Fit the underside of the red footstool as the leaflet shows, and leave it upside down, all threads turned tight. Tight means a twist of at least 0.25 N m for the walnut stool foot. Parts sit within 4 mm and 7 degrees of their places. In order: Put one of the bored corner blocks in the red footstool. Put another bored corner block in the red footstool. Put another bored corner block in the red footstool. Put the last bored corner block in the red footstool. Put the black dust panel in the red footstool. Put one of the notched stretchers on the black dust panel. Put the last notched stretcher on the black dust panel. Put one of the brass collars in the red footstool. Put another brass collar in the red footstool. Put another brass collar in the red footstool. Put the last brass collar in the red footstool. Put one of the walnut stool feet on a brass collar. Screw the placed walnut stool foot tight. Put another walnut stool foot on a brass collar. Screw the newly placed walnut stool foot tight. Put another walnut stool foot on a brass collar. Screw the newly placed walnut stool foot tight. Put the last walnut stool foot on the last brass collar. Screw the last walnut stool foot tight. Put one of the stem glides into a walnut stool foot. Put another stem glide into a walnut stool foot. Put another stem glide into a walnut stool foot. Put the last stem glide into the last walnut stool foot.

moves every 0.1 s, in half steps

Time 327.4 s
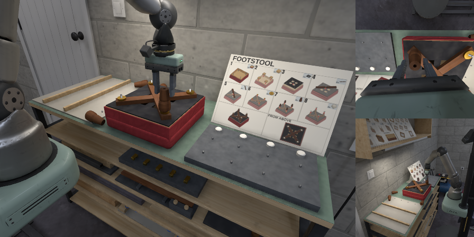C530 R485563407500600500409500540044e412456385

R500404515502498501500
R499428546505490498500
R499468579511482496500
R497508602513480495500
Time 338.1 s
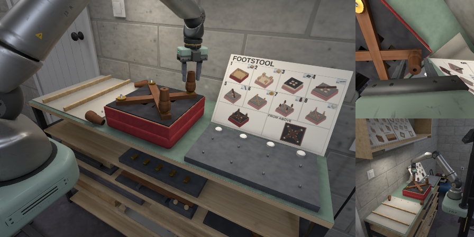C530 R510569451500600500591500541048e454476388

R500500500500398500500
R500500500500398500500
R500500500500398500500
R500500500500396500500
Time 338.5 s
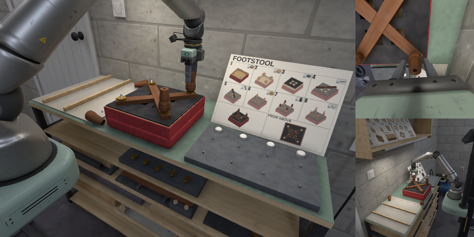C530 R510569450500600500535500594048e459477384

R500500500500404500500
R500502500500420500500
R500502500500446500500
R500500500500478500500
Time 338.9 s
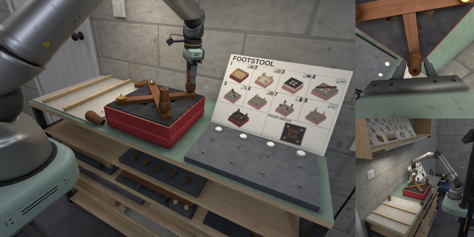C530 R510569451500600500475500597048e462478381

hold
hold
R500500500500500500460
R500500500500500500460
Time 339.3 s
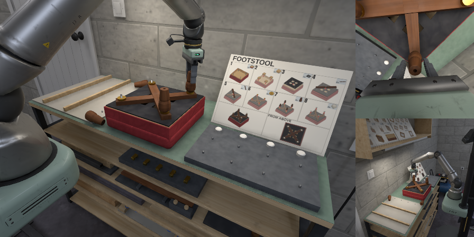C530 R510569450500600500473500596046e462478381

R500500500500500500460
R500500500500500500490
R500500500500500500490
R500500500500518500490
R500500500500546500500
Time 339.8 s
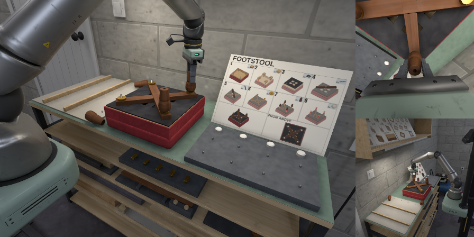C530 R510569451500600500478500598033e462478381

R500500500500572500500
R500500500500592500500
R501500498500600500500
R501500498500602500500
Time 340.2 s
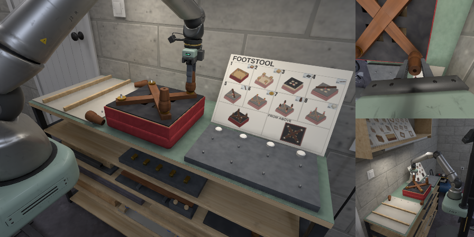C530 R510569451500600500543500590033e458477384

R501500498500604500500
R501500498500604500500
R501500498498602499500
R501500498498602499500
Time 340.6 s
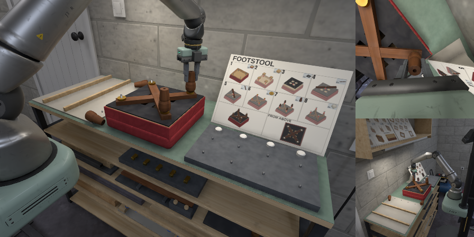C530 R510569451500600500595500533033e454476388

R499500497498604499500
R499500497498604499500
R499500497498602499500
R499498497498602499500
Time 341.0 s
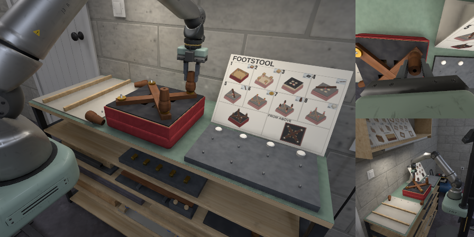C530 R510569451500600500589500455033e450476393

R499498497498604499500
R499498497498604499500
R499498497498602499500
R498498499500602500500
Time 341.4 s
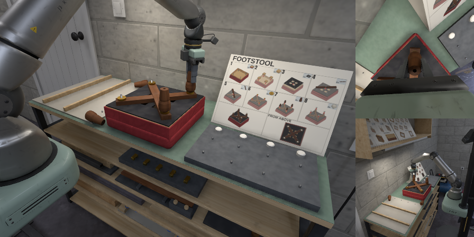C530 R510569451500600500530500405033e446476397

R498498499500604500500
R498498499500604500500
R498498499499604502500
R498498499499602502500
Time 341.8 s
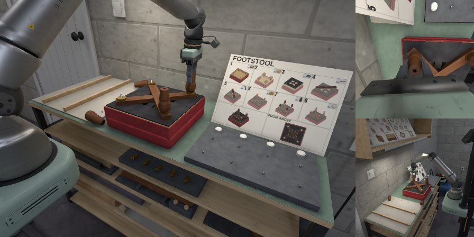C530 R510569450500600500452500413033e442477401

R498498499498602499500
R498498499498602499500
R497498501500602500500
R497498501500604500500
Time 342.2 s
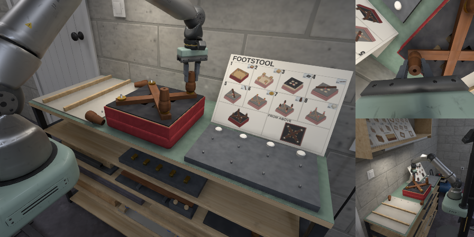C530 R510569450500600500404500473033e437479406

R499498502500590500500
R500498500500570500500e484512519
R500498500500544500500
R499498502500518500500
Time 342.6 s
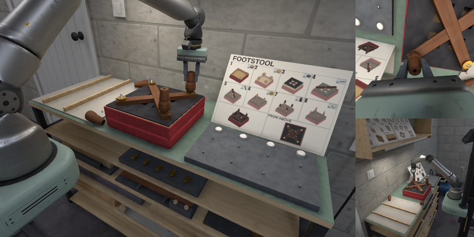C530 R510569450500600500404500527033e434482410

hold
hold
R500498500500500500510
hold
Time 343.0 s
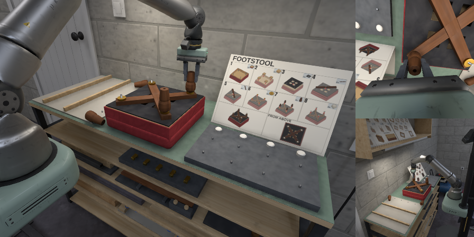C530 R510569450500600500404500529033e434482410

hold
R500500500
R500500500500490500500
R500500500500458500500
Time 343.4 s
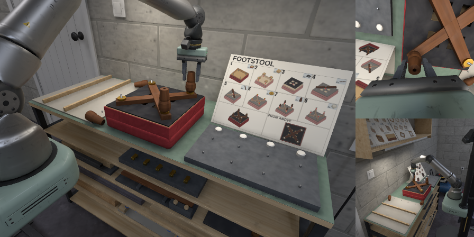C530 R510569451500600500403500526043e434481410

R501500498500426500500
R501500498500408500500
R500502500500400500500
R500500500499398502500
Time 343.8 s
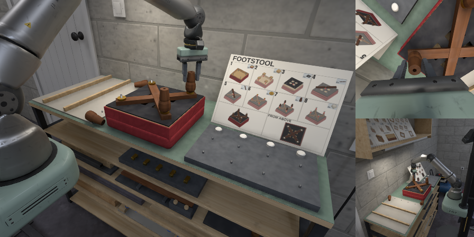C530 R510569450500600500408500461043e438479406

R500500500499398502500
R500500500500398500500
R500500500500396500500
R500500500500396500500
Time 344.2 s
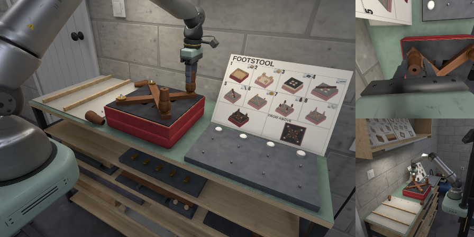C530 R510569450500600499464500407043e442477401

R500500500500398500500
R498500499499398502500
R500500500499398502500
R502500501502398501500
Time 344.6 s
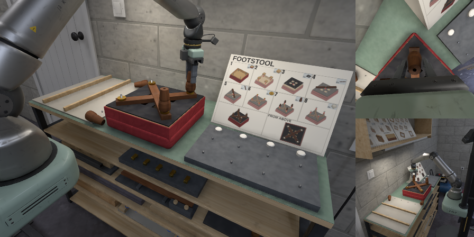C530 R510569450500600499542499409043e446476397

R500498500502398501500
R500500500500396500500
R500500500500396500500
R500500500500398500500
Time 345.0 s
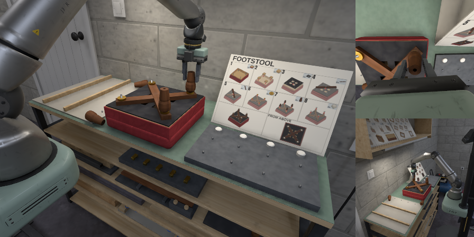C530 R510569451500600500594500467043e450475392

R500500500500398500500
R500502500500398500500
R500500500500398500500
R500500500500398500500
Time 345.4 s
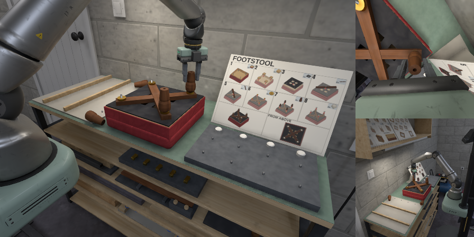C530 R510569450500600500590500544043e455476388

R500500500500396500500
R500500500500398500500
R500500500500398500500
R500500500500396500500
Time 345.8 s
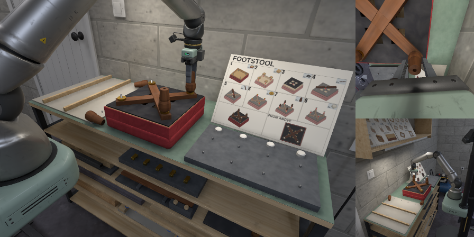C530 R510569451500600500531500595043e459477384

R500500500500404500500
R498502499500430500500
R500502500500456500500
R500500500500478500500
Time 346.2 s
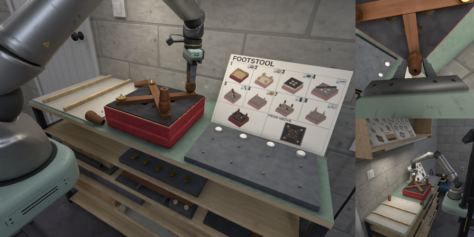C530 R510569451500600500475500597043e462478381

hold
R500500500
hold
R500500500500500500460
R500500500500500500460
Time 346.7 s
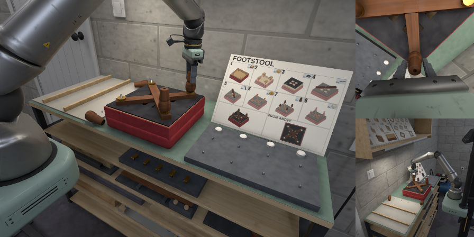C530 R510569450500600500472501596043e462478381

R500500500500502500460
R500500500500502500490
R500500500500506500490
R500500500500532500490
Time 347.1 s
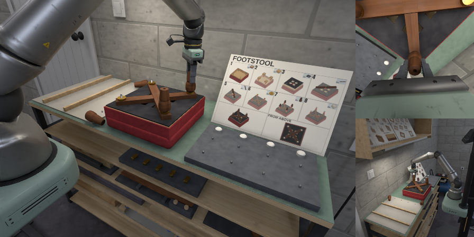C530 R510569451500600500475501597033e462478381

R500500500500560500500
R500500500500582500500
R500500500500596500500
R501500498500602500500
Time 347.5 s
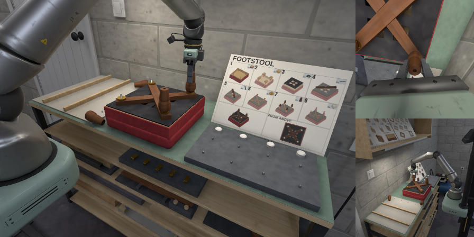C530 R510569451500600499524500597033e459477384

R501500498500604500500
R501500498500604500500
R501500498500602500500
R501500498498602499500
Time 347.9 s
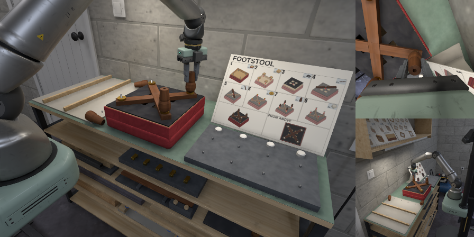C530 R510569451499600500591500542033e455476388

R499500497498604499500
R499500497498604499500
R499500497498602499500
R499500497498602499500
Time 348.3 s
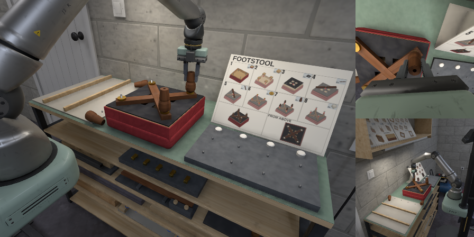C530 R510569451500600500593500464033e450476392

R499500497498604499500
R499500497498604499500
R499500497498602499500
R498500499498602499500
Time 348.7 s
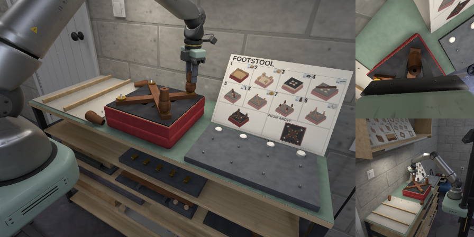C530 R510569451500600500539501408033e446476396

R498500499498604499500
R498500499498604499500
R498498499497602501500
R498498499499602502500
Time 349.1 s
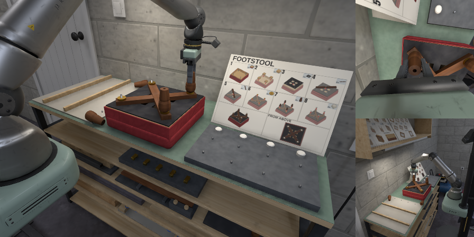C530 R510569451500600500471500404033e442477401

R498498499498602499500
R498498499498604499500
R498498499499604502500
R498498499499602502500
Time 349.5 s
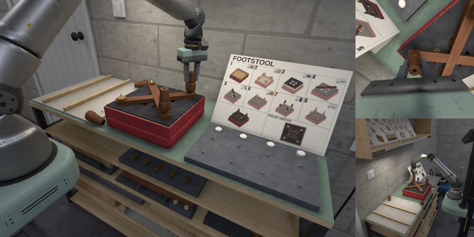C530 R510569450500600500407500464033e438479406

R498498499500598500500
R499498502500582500500
R500498500499558502500
R500498500500530500500
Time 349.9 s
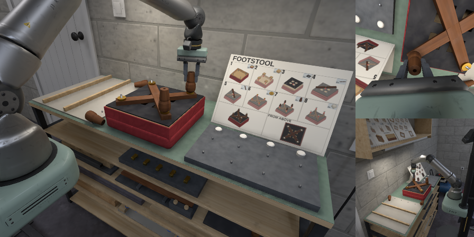C530 R510569450500600500403500525033e435481409

hold
hold
hold
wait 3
R500496500500500500510
